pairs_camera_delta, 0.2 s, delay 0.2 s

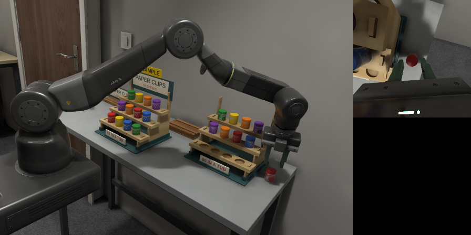R 329 149 926, -3 84 53, 94 21 -27, 40. Base. Camera 1358, 9 -92 -38

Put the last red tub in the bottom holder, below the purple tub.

position x=-4 y=+29 z=+11 rotation rx=-0.6 ry=+0.1 rz=-0.3 grip=+4
